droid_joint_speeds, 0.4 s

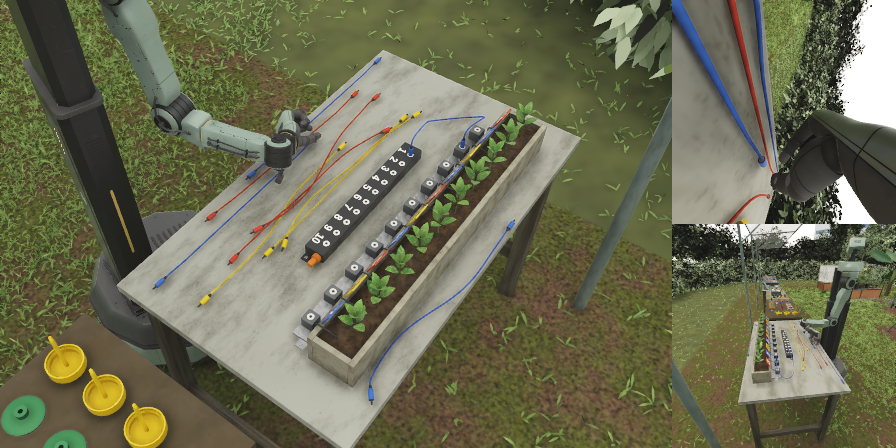R joints 63 7 92 70 -109 -159, 458 -248 844, 87 5 -48, -4 100 3, 9, tips 20 36 149, 21 76 150, 8 52 89, -13 49 79. Torso joints 642. Base. Camera -341 -1541 2270, 36 52 -77, 83 -56 0

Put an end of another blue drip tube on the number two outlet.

[-0.01, 0.00, -0.09, -0.06, 0.03, -0.08, 0.93, 0.000, 0.000, 0.000, 0.000, 0.000, 0.000, 0.000, 0.000, 0.000, 0.000, 0.000, 0.000, 0.000, 0.000, 0.000, 0.000]
